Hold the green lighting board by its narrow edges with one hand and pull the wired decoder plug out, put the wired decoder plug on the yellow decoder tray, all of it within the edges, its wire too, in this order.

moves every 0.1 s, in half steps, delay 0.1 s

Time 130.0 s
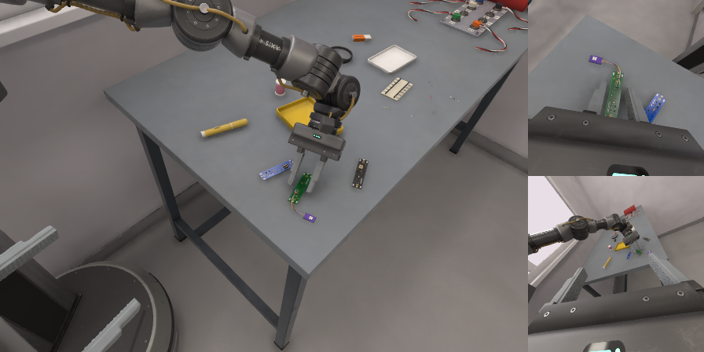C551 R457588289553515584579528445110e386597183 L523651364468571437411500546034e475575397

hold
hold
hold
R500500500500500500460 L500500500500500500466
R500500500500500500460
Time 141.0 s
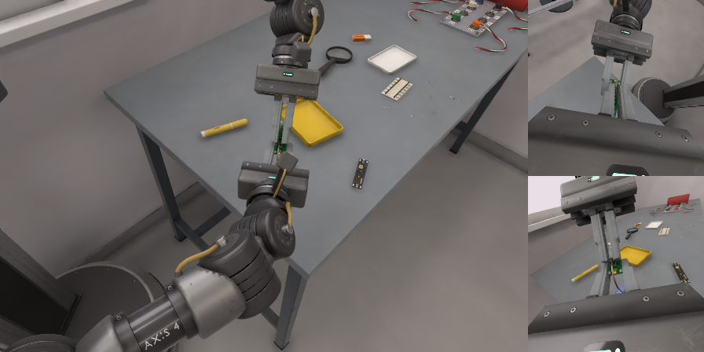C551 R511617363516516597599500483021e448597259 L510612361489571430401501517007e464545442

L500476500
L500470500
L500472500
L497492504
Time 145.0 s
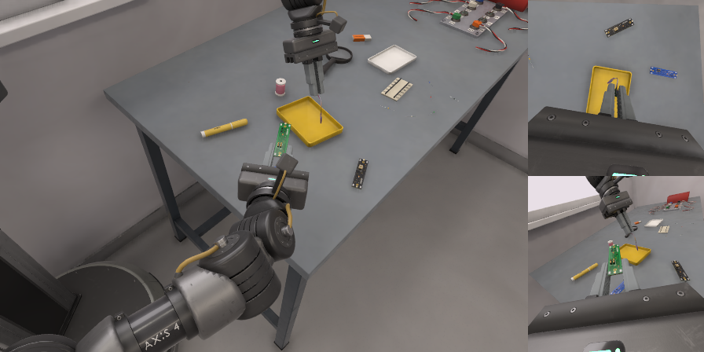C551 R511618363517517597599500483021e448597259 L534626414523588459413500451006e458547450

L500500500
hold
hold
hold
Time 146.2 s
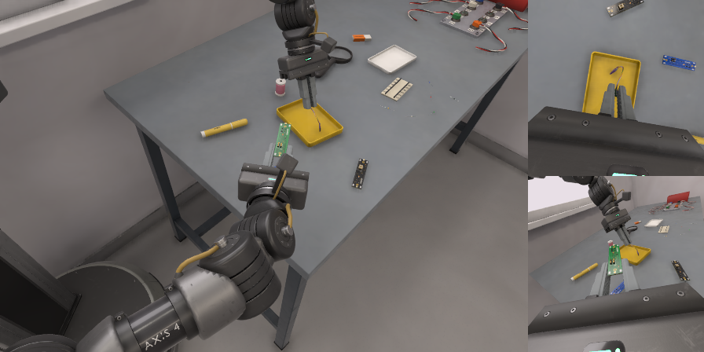C551 R511618363517517597599500483021e448597259 L531641419523588459413500451006e456555451

L486534525
L490528516
L493526512
L494522510
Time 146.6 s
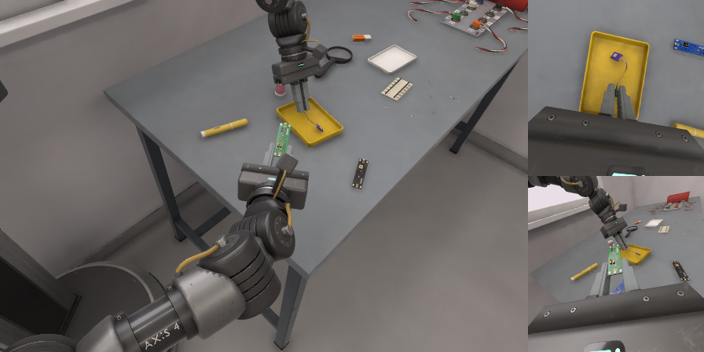C551 R511618363517517597599500483021e448597259 L529648424523588459413500451006e455559452

L496514504
hold
hold
hold
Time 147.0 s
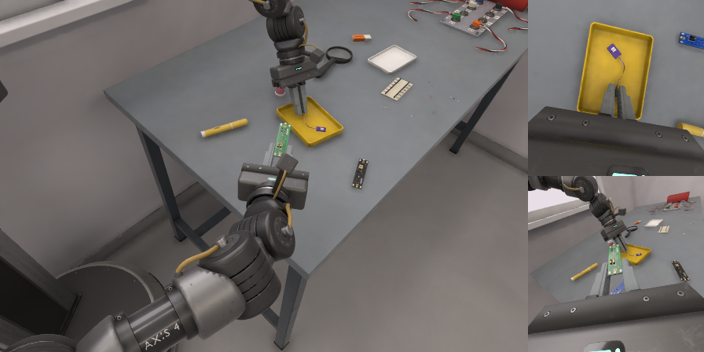C551 R511618363517517597599500483021e448597259 L528650424523588459413500451006e455560452

hold
L500500500500500500525
hold
hold
hold
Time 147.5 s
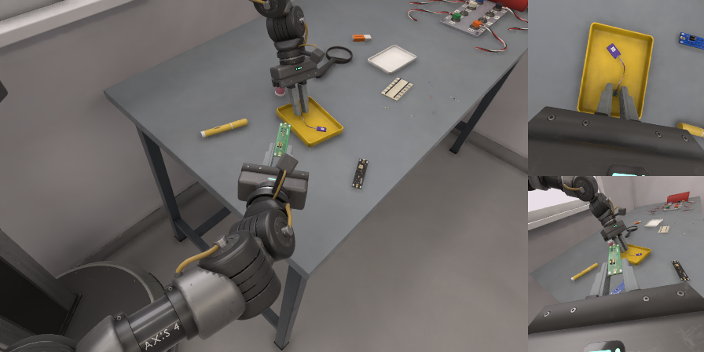C551 R511618363517517597599500483021e448597259 L529650424523588459413500451028e455560452

hold
hold
L500498500
L500484500
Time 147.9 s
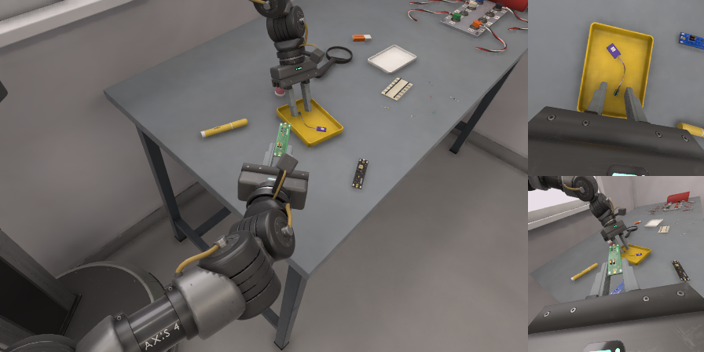C551 R511618363517517597599500483021e448597259 L529650424523588459413500451031e455560452

L499468498
L497450495
L497438490
L496422482e492452515
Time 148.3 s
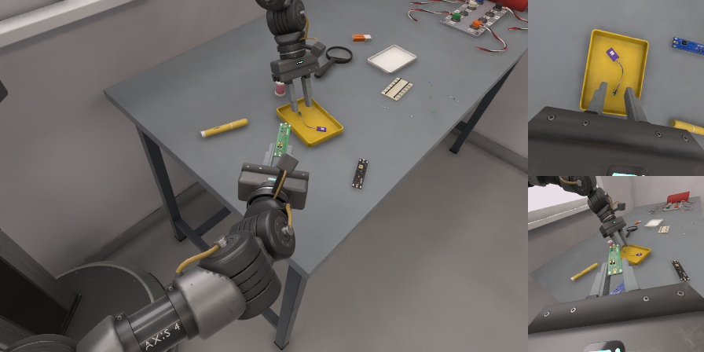C551 R511618363517517597599500483021e448597259 L528641423524588459413500451031e453555455

L494410474500502500500e488444512
L489410463498506501500
L485422452496512500500
L482440435493520499500
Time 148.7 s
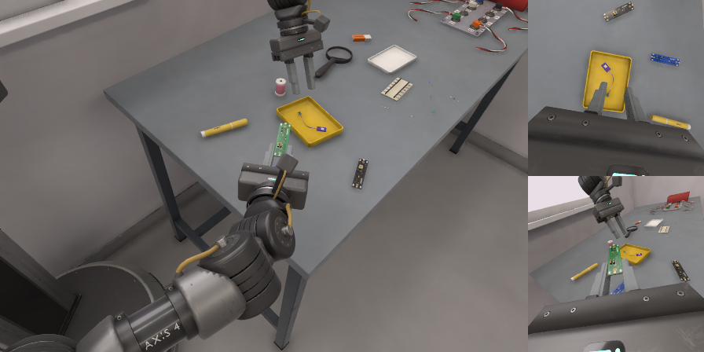C551 R511618363517517597599500483021e448597259 L527625417523588458412500453031e451544457

L477460422490528498500
L475472414487534497500
L474478410486538498500
L471480409486538498500
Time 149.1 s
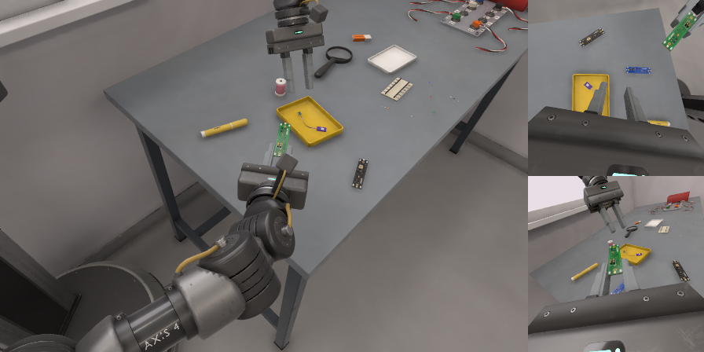C551 R511618363517517597599500483021e448597259 L522616401514584448404499472031e453542455

L470480408486538498500
L472480411486536498500
L472480411487536497500
L475484421487532497500
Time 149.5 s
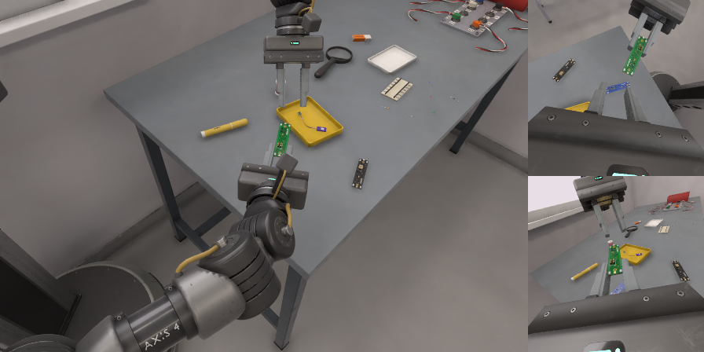C551 R511618363517517597599500483021e448597259 L516612382500578438400499499031e459542449

L480490432490526498500
L484506445493516499500
L490520456
L493524468497502499500
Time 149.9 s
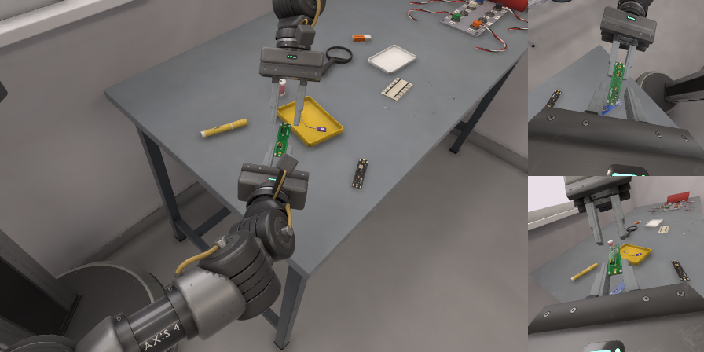C551 R511618363517517597599500483021e448597259 L512613367490574434401501516031e463544443

L497520479
L498512487500500500500
hold
L499502498
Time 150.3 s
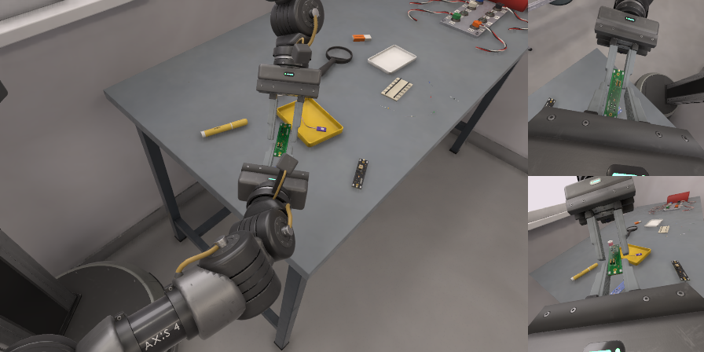C551 R511618363517517597599500483021e448597259 L511615364490574433401501516031e464546442

hold
L498500501
hold
hold
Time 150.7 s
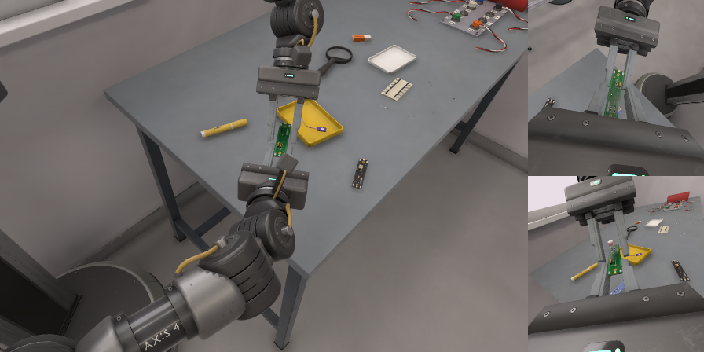C551 R511618363517517597599500483021e448597259 L511616364490574433401501516031e464546442

L501498502503502501500
L501496502505502502500
hold
hold
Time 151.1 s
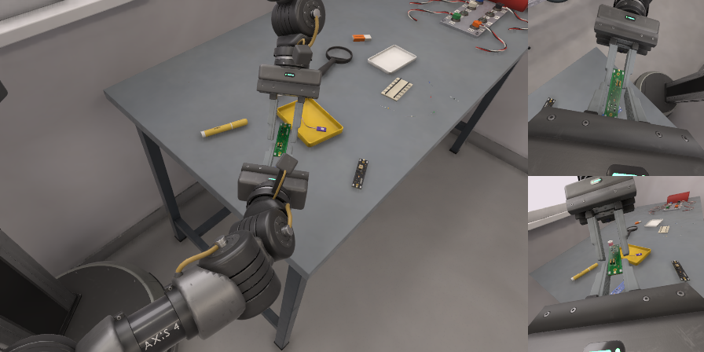C551 R511618363517517597599500483021e448597259 L511615365489575435401500517031e464545441

hold
hold
L500498500
hold
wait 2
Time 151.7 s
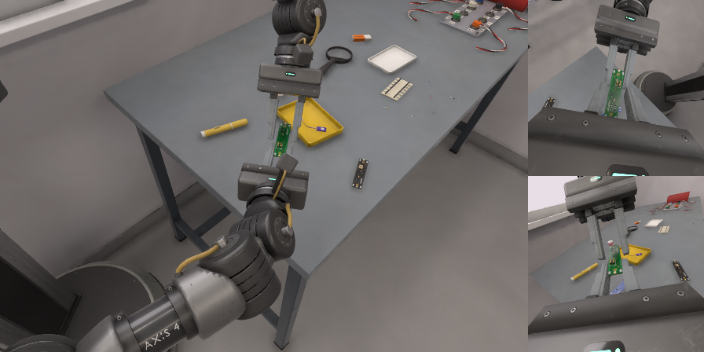C551 R511618363517517597599500483021e448597259 L511615365489575435401500517031e464545441

L500500500500500500468
hold
hold
hold
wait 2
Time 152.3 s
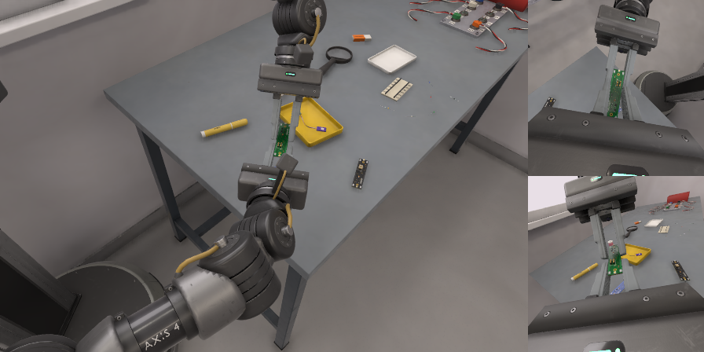C551 R511618363517517597599500483021e448597259 L511615365489575435401500517021e464545441

hold
hold
R500500500500500500519
hold
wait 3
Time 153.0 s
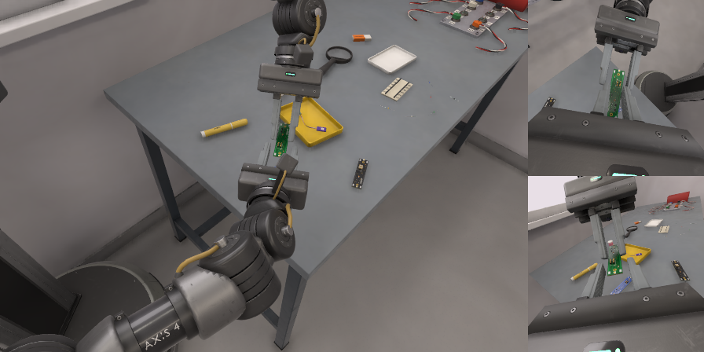C551 R511618363517517597599500483040e448597259 L511615365489575435401500517021e464545441

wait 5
R498500492 L501494506
R497500479 L502484517
R493502463 L505482524500502500500
R490502453 L510486524500504500500
R491504451 L517506512500512500500
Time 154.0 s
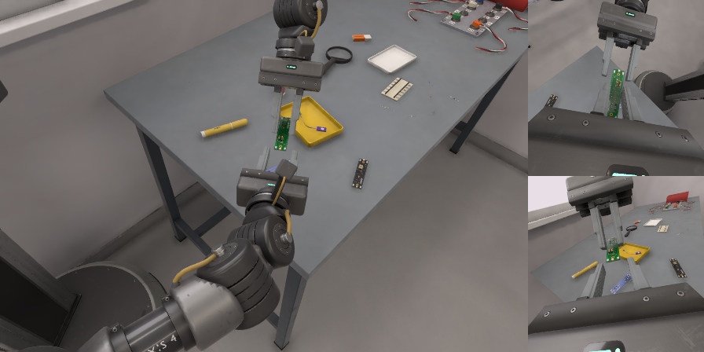C551 R510619358517517597599500483040e446599253 L512612368489575435402500518021e464542441

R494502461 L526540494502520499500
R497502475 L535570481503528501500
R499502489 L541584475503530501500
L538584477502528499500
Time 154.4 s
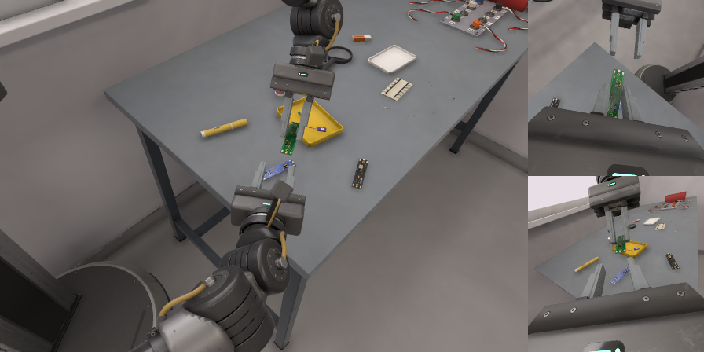C551 R509619351517517597599500483040e445600247 L518622367478576438406500533021e474546421

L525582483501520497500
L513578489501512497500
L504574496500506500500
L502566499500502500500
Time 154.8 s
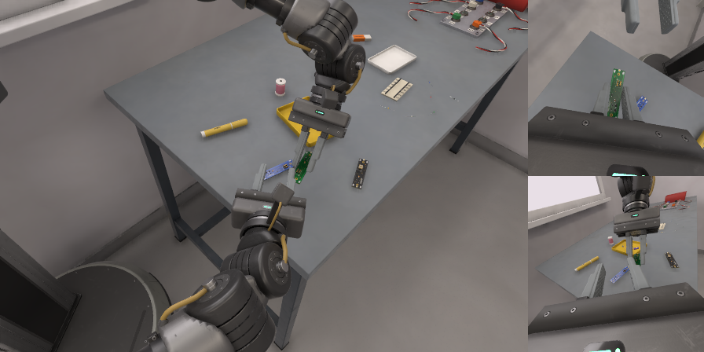C551 R509619351517517597599500483040e445600248 L523640364470576442411500546021e477559403

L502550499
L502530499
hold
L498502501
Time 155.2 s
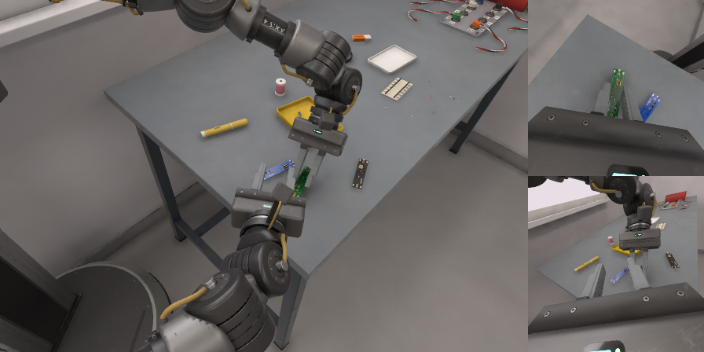C551 R509619351517517597599500483040e445600248 L523648364470576442411500546021e477566399

hold
hold
hold
L500508500
L500516500
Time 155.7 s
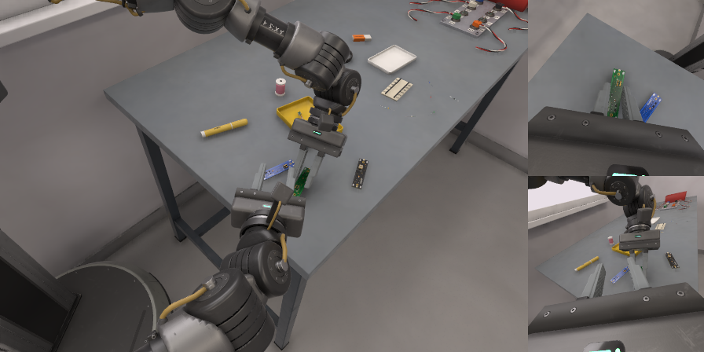C551 R509619351517517597599500483040e445600248 L523648364470576442411500546021e476566399

L499520498
L499516498
L500510500
hold
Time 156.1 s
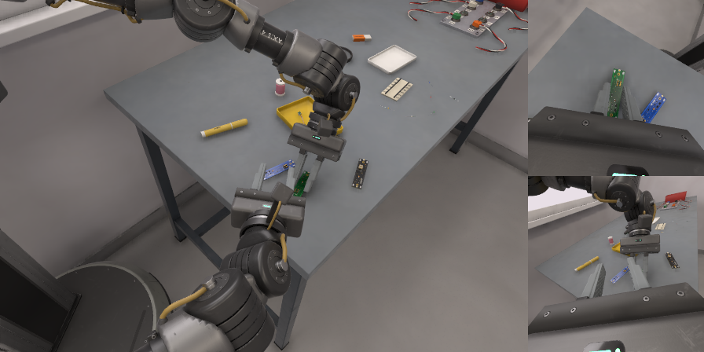C551 R509619351517517597599500483040e445600248 L523652364470576442411500546021e476570398

hold
hold
L500500500500500500513
hold
hold
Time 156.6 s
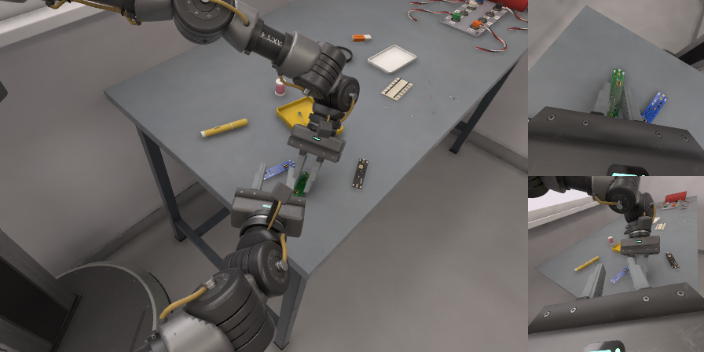C551 R509619351517517597599500483040e445600248 L523652364470576442411500546027e476570398

hold
hold
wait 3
L499492498
L500476500e504470522
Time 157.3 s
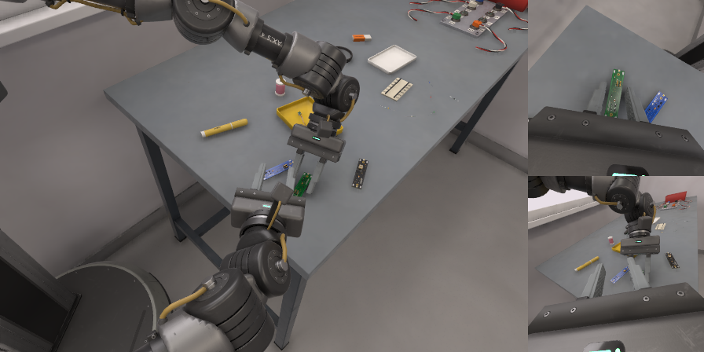C551 R509619351517517597599500483040e445600248 L523652364470576442411500546034e476570398

L503458505
L504446512
L506436517
L511428522
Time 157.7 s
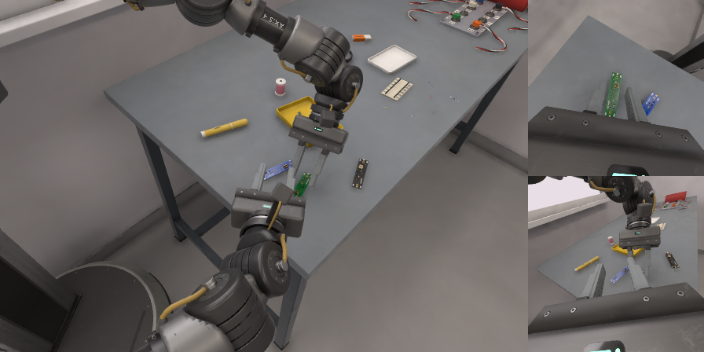C551 R509619351517517597599500483040e445600248 L524643365470576442411500546034e477559404

L511432523
L508448516
L505466511
hold
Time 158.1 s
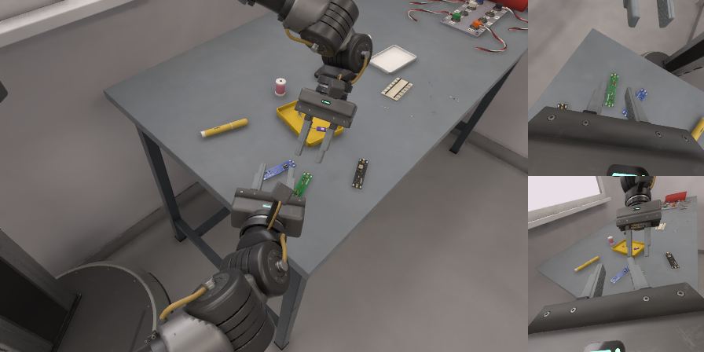C551 R509619351517517597599500483040e445600248 L526630369470576442411500546034e477551407

hold
hold
hold
hold
